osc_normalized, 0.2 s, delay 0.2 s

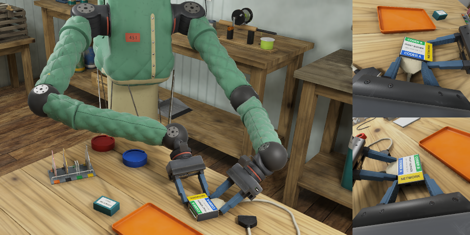R 1025 3 19, 81 13 -57, 16 -99 1, 65. L 1072 62 23, 11 -79 -61, -99 -14 0, 53. Camera 2005 -339 777, -87 24 -43, 25 97 4

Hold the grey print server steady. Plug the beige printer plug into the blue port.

[0.006, -0.030, -0.001, 0.001, -0.001, -0.058, 0.01, -0.003, 0.022, 0.001, 0.023, 0.003, 0.000, 0.21]
